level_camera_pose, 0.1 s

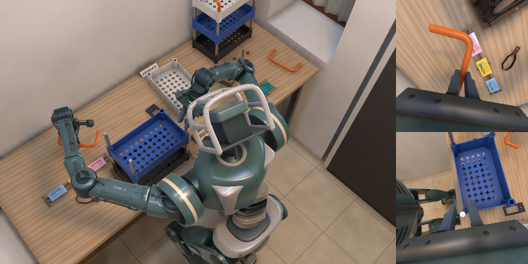R -41 1307 895, -36 87 -33, -68 -1 73, 27. L -488 1465 890, 1 100 0, -1 0 -100, 13. Base. Camera 2317, 1 84 55, 100 -1 0
R490827474464587467432499573027 L378866472501600500499500400013 B500500500

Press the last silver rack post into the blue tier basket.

R491819477462587468434499576027 L378866472501600500499500400000
